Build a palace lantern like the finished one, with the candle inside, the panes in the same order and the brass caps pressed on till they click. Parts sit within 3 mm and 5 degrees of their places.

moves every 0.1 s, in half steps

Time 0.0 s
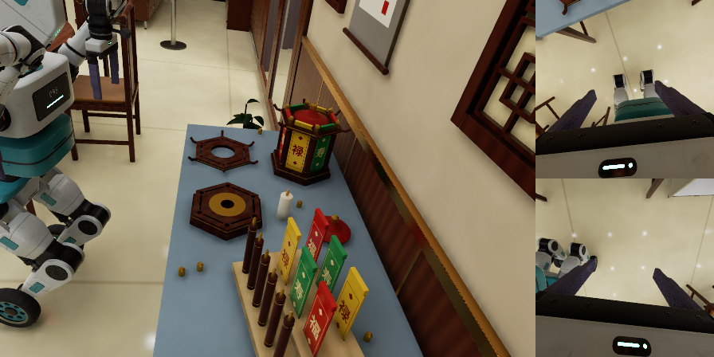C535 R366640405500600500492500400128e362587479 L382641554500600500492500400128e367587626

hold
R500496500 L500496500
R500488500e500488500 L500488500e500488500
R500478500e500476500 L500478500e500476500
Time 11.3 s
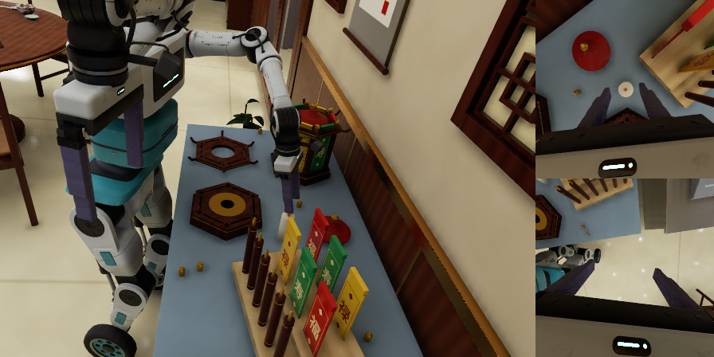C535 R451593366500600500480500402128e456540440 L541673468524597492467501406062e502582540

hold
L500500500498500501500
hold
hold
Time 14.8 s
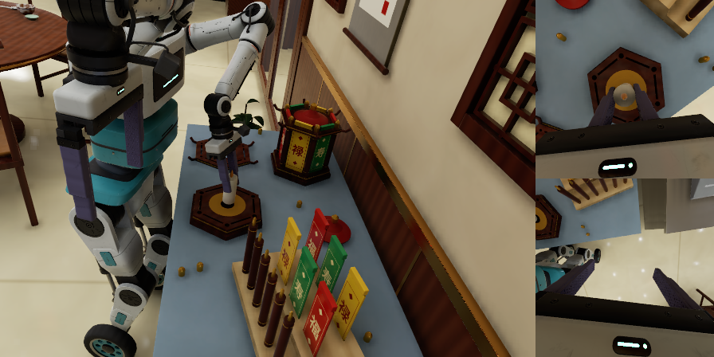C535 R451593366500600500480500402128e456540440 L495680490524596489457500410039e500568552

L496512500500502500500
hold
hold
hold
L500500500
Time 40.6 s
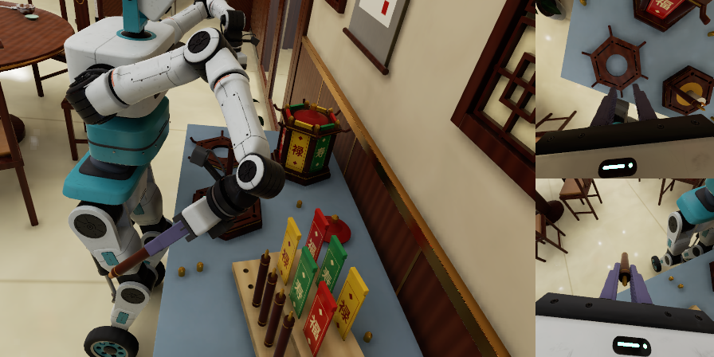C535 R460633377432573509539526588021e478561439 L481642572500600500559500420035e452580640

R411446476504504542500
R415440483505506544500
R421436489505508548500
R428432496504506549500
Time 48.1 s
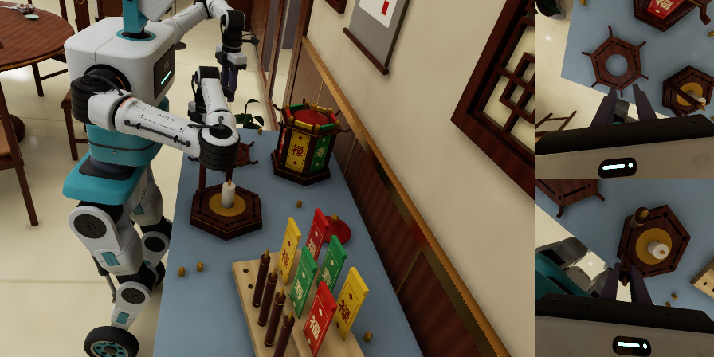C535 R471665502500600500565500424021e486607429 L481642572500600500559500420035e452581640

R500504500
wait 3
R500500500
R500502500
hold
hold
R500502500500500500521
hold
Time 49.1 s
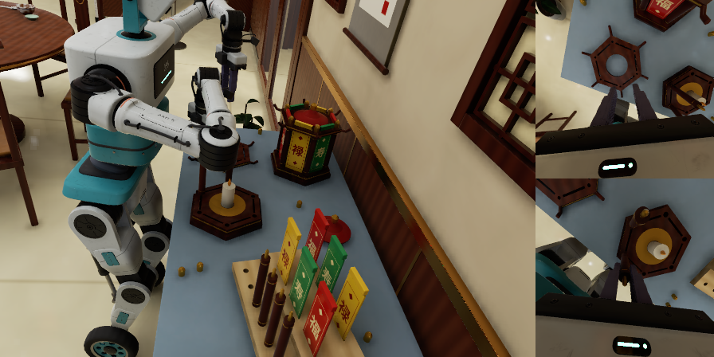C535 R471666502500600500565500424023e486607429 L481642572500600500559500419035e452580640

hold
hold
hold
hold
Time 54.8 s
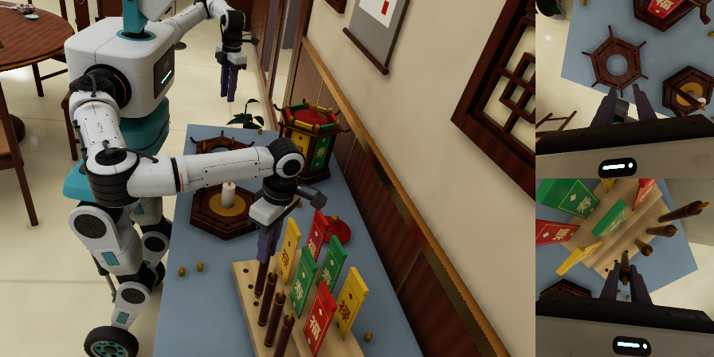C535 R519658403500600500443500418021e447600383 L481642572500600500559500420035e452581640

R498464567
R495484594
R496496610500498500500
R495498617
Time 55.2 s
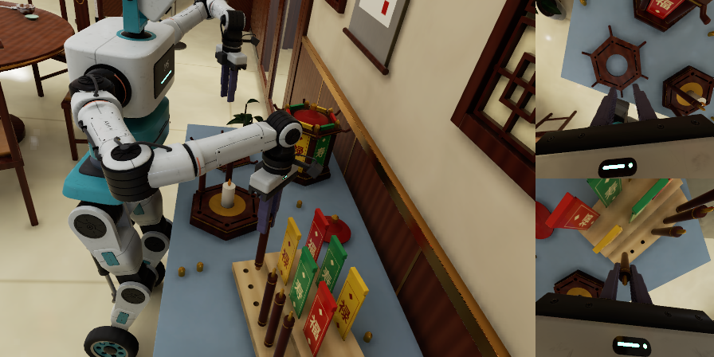C535 R518654420500600499443499418021e452599386 L481642572500600500559500419035e452581640

R495498620503498501500
R495498620e554490540
R495498620501498502500
R495496620500496500500
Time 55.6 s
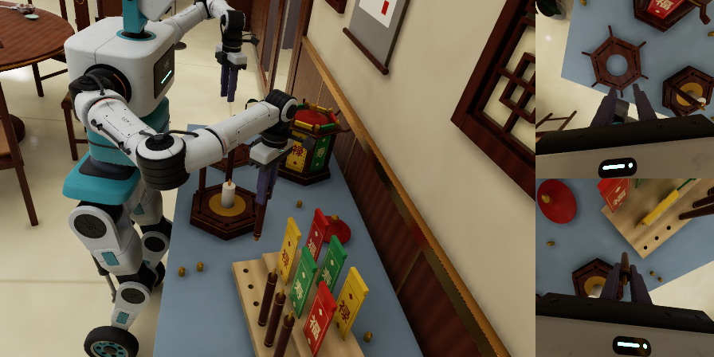C535 R517654450500600499445499417021e464597395 L481642572500600500559500420035e452581640

R495498620
R495498617
R495498617503498501500
R496498619
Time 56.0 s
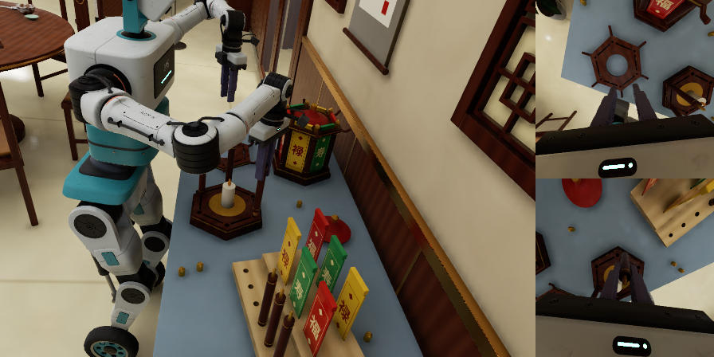C535 R516654473500600499446499416021e477597410 L481642572500600500559500419035e452581640

R495498620502498499500
R494498615
R495508601
R497518581
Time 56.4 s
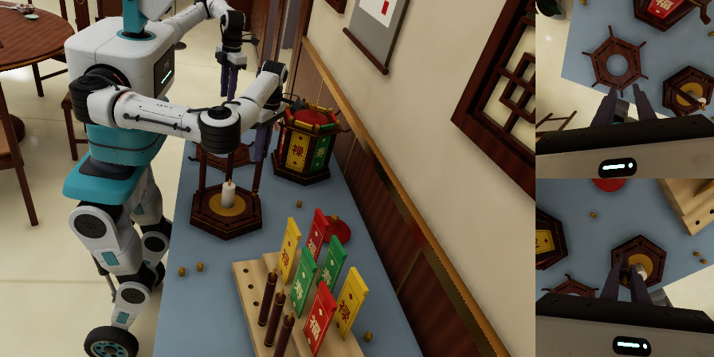C535 R514655499500600499447499415021e486596429 L481642572500600500559500419035e452581640

R499528552
R500530528502498499500
R500520512
hold
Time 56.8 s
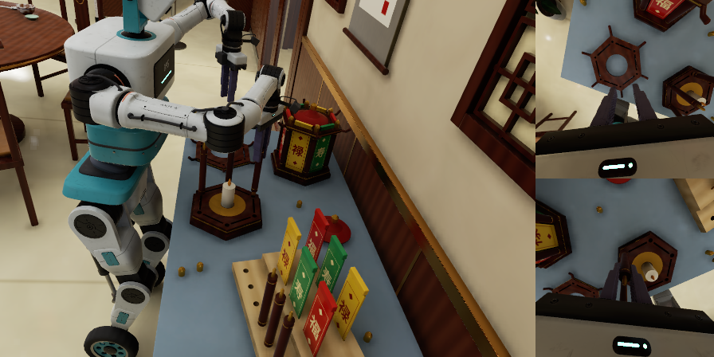C535 R514660505500600500447500415021e488599435 L481642572500600500559500419035e452581640

R499500498
hold
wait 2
R500502500
R499504498
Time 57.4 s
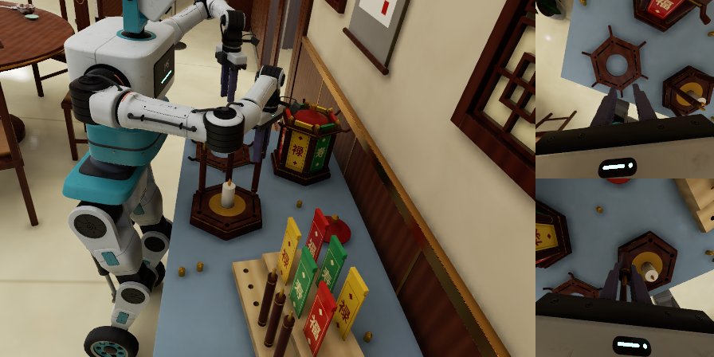C535 R514660505500600500447500415021e488599435 L481642572500600500559500420035e452581640

R499506498
R500508500
R500510500
R500510500
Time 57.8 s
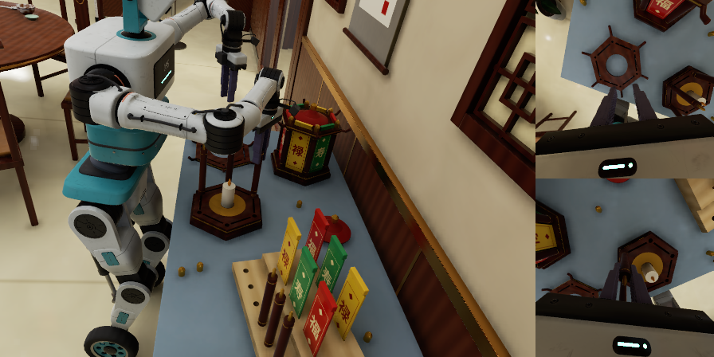C535 R514662505500600500447500415021e488600434 L481642572500600500559500420035e452581640

R500510500
R500510500
R500510500
R500510500
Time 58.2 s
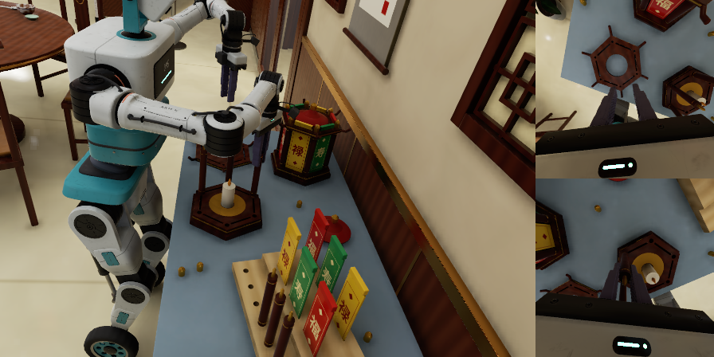C535 R514664505500600500447500415021e488601434 L481642572500600500559500420035e452581640

R500510500
R500510500
R500508500
hold
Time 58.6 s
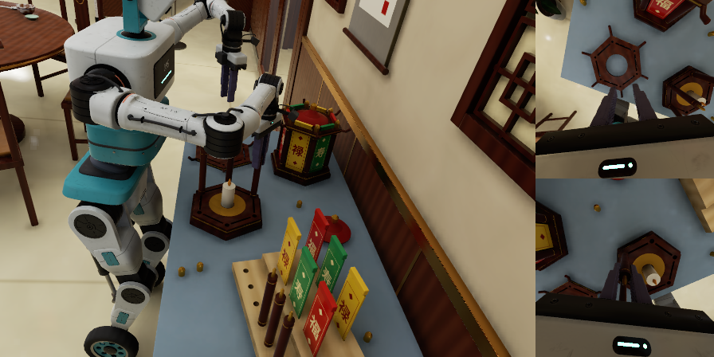C535 R514666505500600500447500415021e488602434 L481642572500600500559500419035e452581640

hold
R500502500500500500521
hold
hold
hold
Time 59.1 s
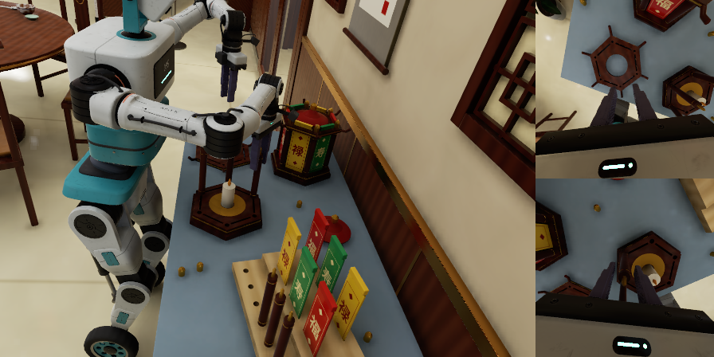C535 R514666505500600500447500415042e488602434 L481642572500600500559500419035e452581640

hold
hold
R500480500
R500442500
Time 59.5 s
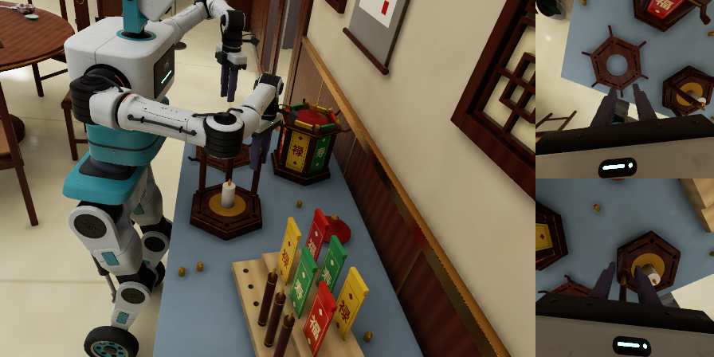C535 R514665505500600500447500415042e488601434 L481642572500600500559500419035e452581640

R502410499
R500396500
R501406486
R503432463e487454475
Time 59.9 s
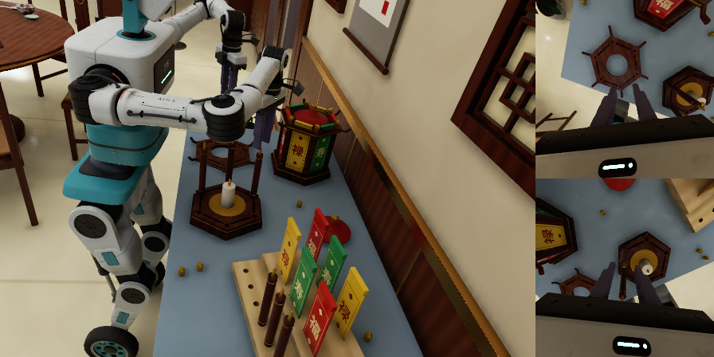C535 R514646504501600500447501415042e487591434 L481642572500600500559500420035e452581640

R508462432499502498500e476458444
R511488402498506497500e468474423
R512502383496506498500
R515506377495506496500
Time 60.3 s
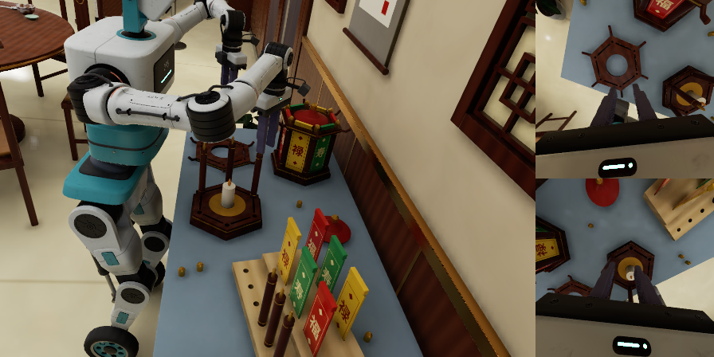C535 R516639484503600499445501417042e481586419 L481642572500600500559500419035e452581640

R515506377495508496500
R514504375494508494500
R514504375494508494500
R514506375494510494500
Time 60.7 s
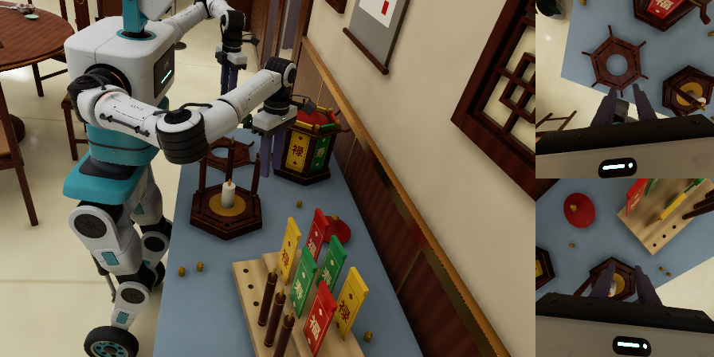C535 R520640457507600496440501420042e470588402 L481642572500600500559500419035e452581641

R515506377494510494500
R515504377493510492500
R514504375491510493500e447504457
R514504375492510495500e451504464
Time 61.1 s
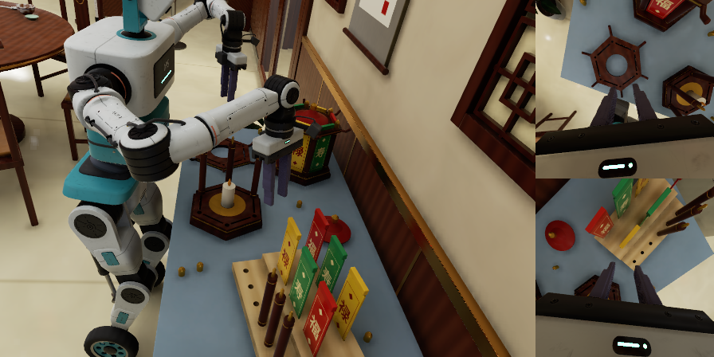C535 R523642429511599491434500425042e458591390 L481642572500600500559500420035e452581641

R515504377494510494500e454506469
R515504377493508492500
R514504375491508493500
R512504376492510495500
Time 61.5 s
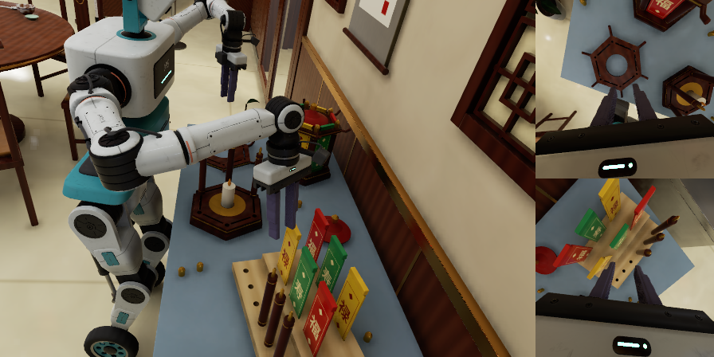C535 R526642406515598487430501429042e448593384 L481642572500600500559500419035e452581640

R515504377494508494500
R515504377494506494500
R514504380493506497500
R514504387493506497500
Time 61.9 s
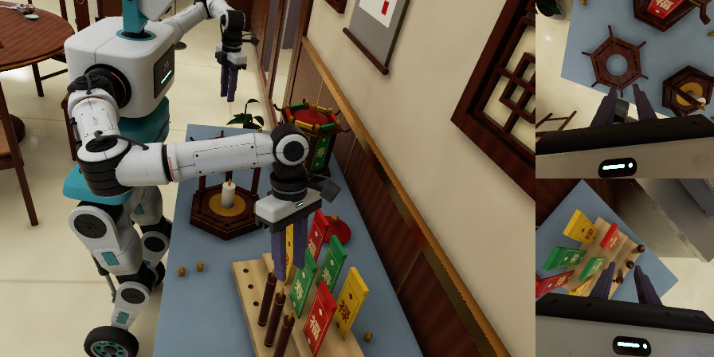C535 R529644375517597482426500433042e445594382 L481642572500600500559500419035e452581640

R511510409495504496500
R506522440
R505524469499502498500
hold
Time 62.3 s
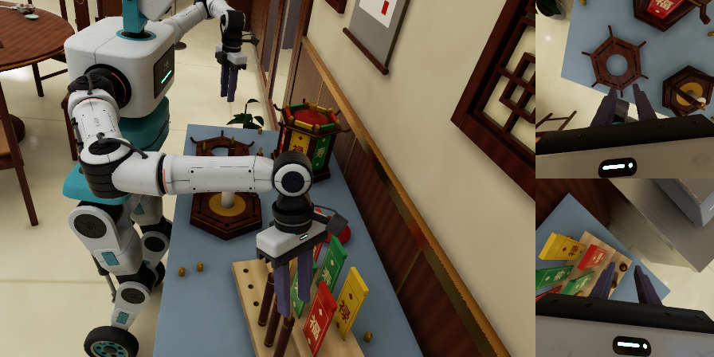C535 R531647360518596480424500435042e446595383 L481642572500600500559500419035e452581640

hold
hold
hold
R501532502
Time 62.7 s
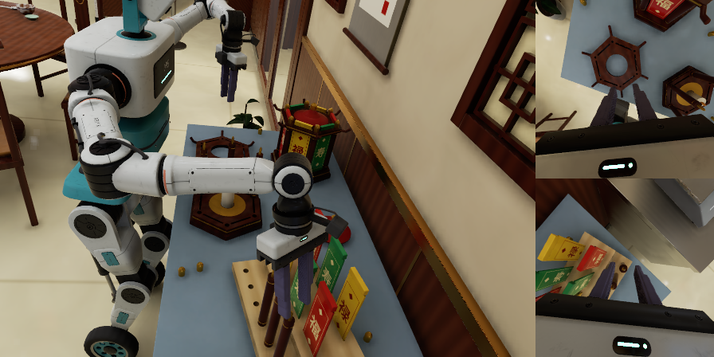C535 R531648360518596479424500435042e446595383 L481642572500600500559500420035e452581640

R502562503497500499500
R501578502
R500574500500500500500
R499560498
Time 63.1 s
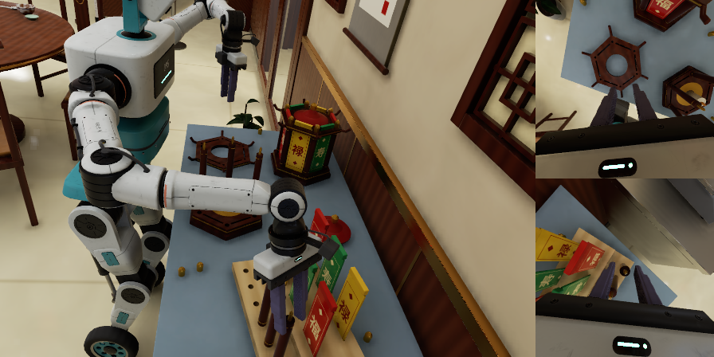C535 R532663361518596478424499435042e445600382 L481642572500600500559500419035e452581640

R500540500
R500520500
R498506501
hold
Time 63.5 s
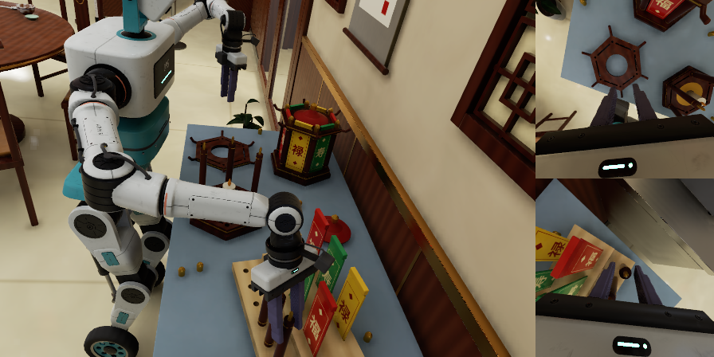C535 R531668361518596479424500435042e445602382 L481642572500600500559500419035e452581640

hold
R500498500500500500460
R500498500500500500460
R500500500500500500460
hold
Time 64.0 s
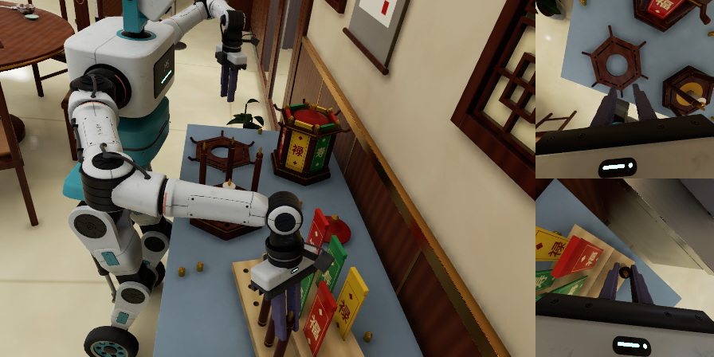C535 R531668361518596479424500435023e444602382 L481642572500600500559500420035e452581640

R500500500500500500477
hold
R500496500
R500472500
R498442501
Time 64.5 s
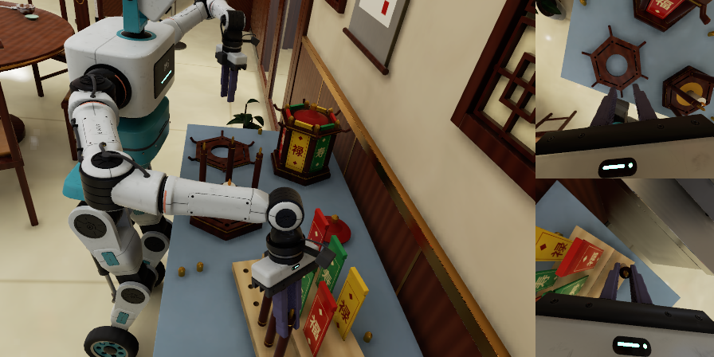C535 R531664361518596479424500435021e444601382 L481642572500600500559500420035e452581640

R481422504
R462420511500502500500
R449436524500504500500
R442458544501506502500
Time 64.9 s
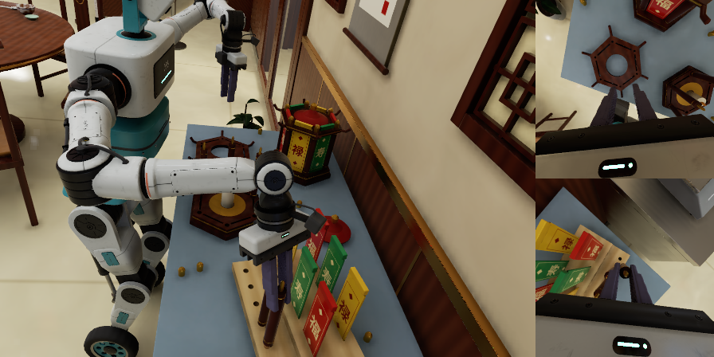C535 R523649365518596478423500437021e438597379 L481642572500600500559500419035e452581640

R437480570501508502500
R432498592501510502500
R433506603501512502500
R439508609501514502500
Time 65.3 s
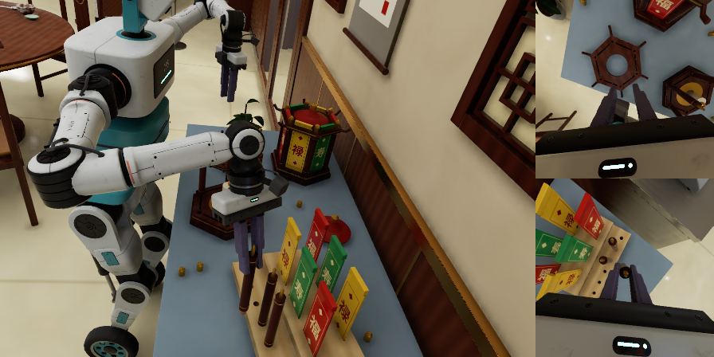C535 R508648384516596476418500443021e428598377 L481642572500600500559500420035e452581640

R446510612503514501500
R449510614503514501500e512492504
R453508617504516502500
R456508617502516503500
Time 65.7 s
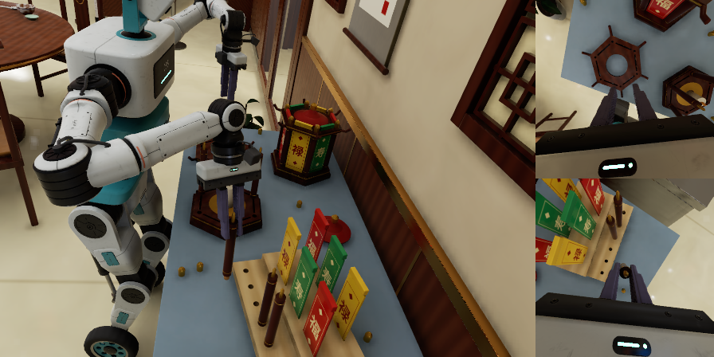C535 R497649409514596475412500453021e431597377 L481642572500600500559500420035e452581640

R458508616501516502500
R459508618503516501500
R457508619503516501500e584488536
R458510621503514501500e592474548
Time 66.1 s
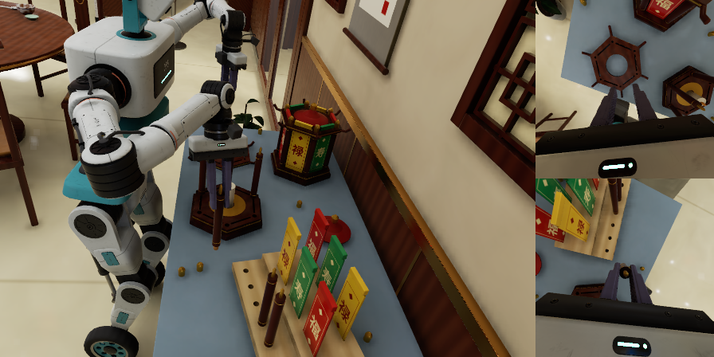C535 R488650434511596473407500463021e446595383 L481642572500600500559500419035e452581640

R458508621503514501500e594450563
R458508621502514503500e595438576
R457508619502512503500e590436593
R458508616503512501500e584452606
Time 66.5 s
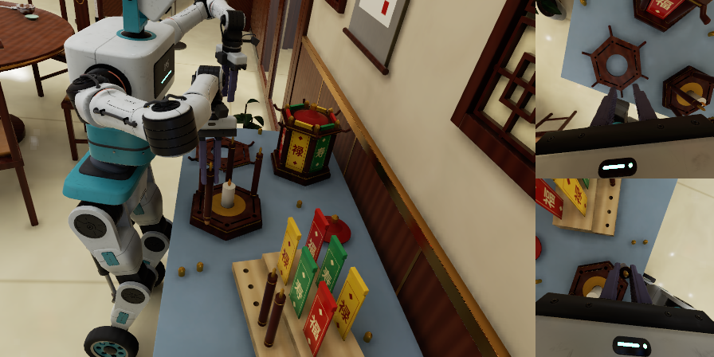C535 R479652459508596472404500472021e466583400 L481642572500600500559500419035e452581640

R460514605503510501500e573474603
R466522591501508502500
R477532563
R487536533
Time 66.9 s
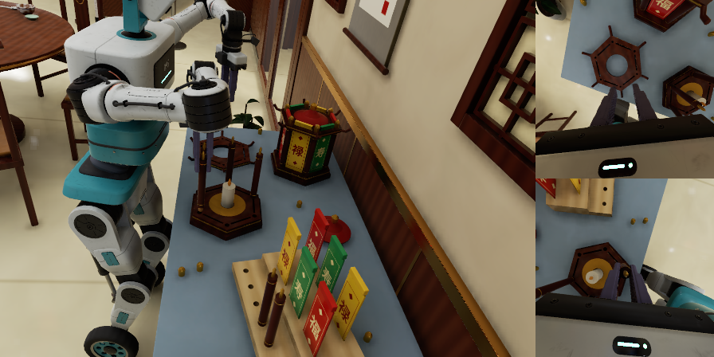C535 R473657475507596471403500477021e480580420 L481642572500600500559500420035e452580640

R496524512
R498508504503500501500
hold
hold
hold
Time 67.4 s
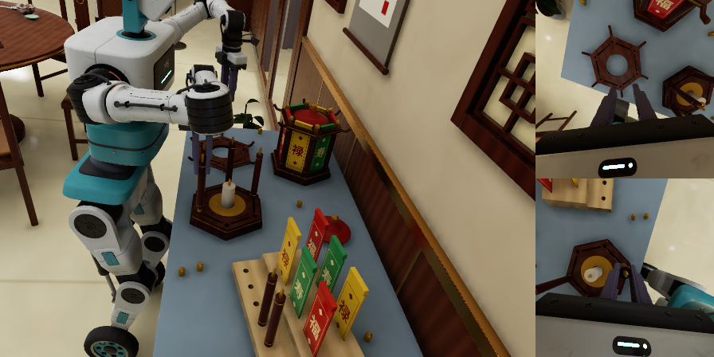C535 R473659476506596473403500477021e481582421 L481642572500600500559500419035e452581640

R500502500
R501504502
R501508502
R500510500
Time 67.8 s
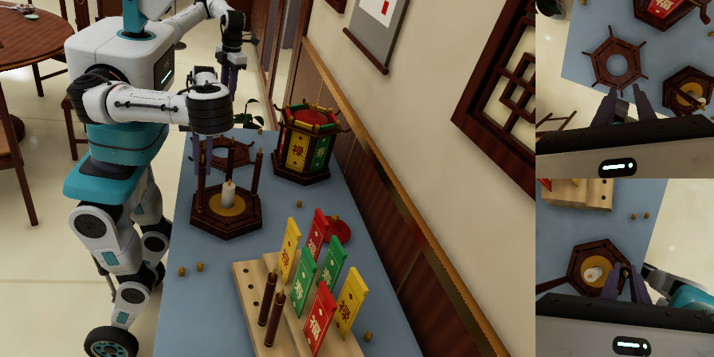C535 R473660476506596473403500477021e481582421 L481642572500600500559500420035e452581640

R500510500
R500508500
R500508500
R500510500
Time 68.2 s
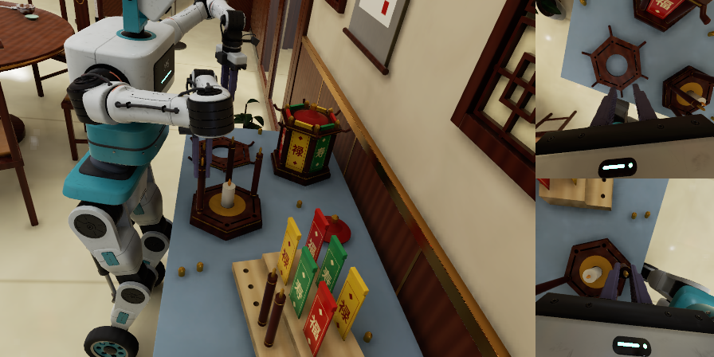C535 R473663476506596473403500477021e482584422 L481642572500600500559500420035e452581640

R500510500
R500510500
R500510500
R500508500
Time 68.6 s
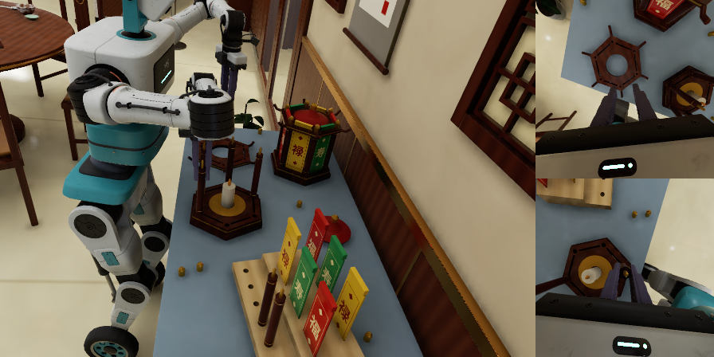C535 R473665476506596473403500477021e482585422 L481642572500600500559500420035e452581640

R500504500
R500504500
R500500500
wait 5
R500500500500500500521
hold
hold
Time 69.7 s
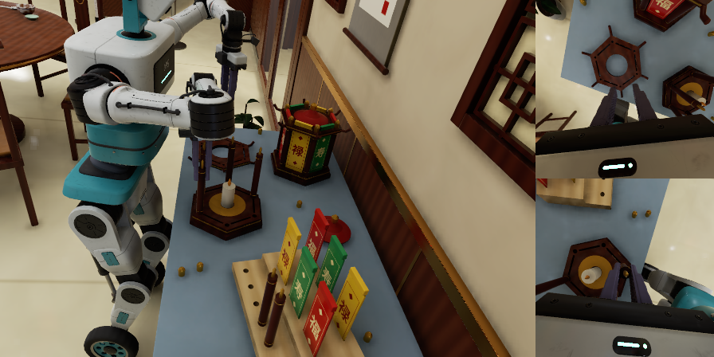C535 R473665476506596473403500477027e482585422 L481642572500600500559500419035e452581640

hold
hold
hold
hold
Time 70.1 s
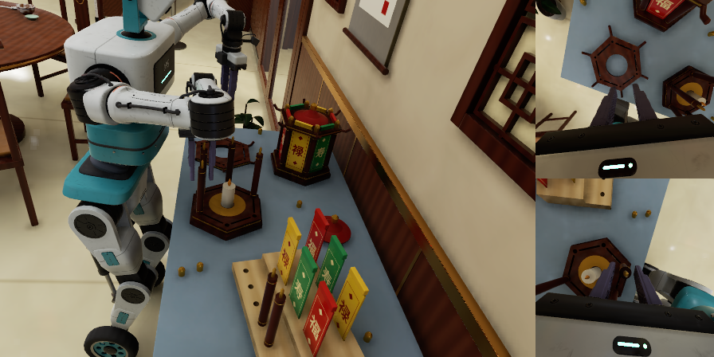C535 R473665476506596473403500477042e482585422 L481642572500600500559500419035e452581640

R500476500
R500440500
R502412499
R501396497e473438490
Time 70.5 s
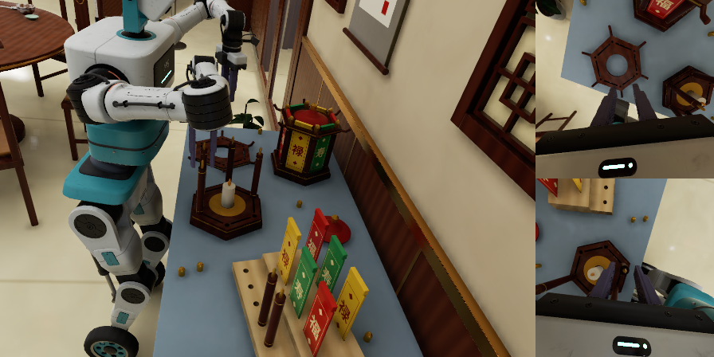C535 R473650476507596473403500477042e480579420 L481642572500600500559500419035e452581640

R507408484e461430477
R518436464501500502500e455456457
R533466438e455498429
R547492411505502501500e444530410
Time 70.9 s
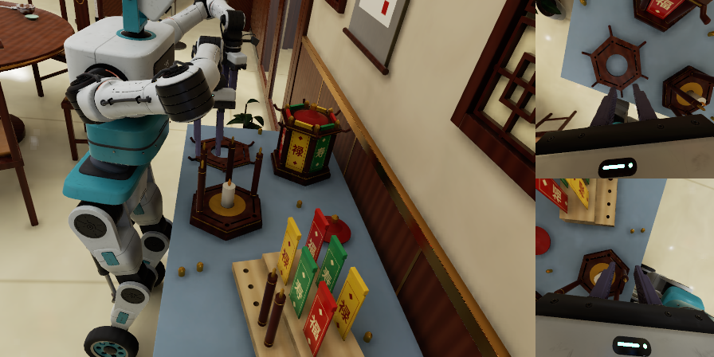C535 R477638468506596474403500477042e471571411 L481642572500600500559500420035e452581640

R555506397505502501500
R556508392505502501500
R556510392507502500500
R556510392507502500500
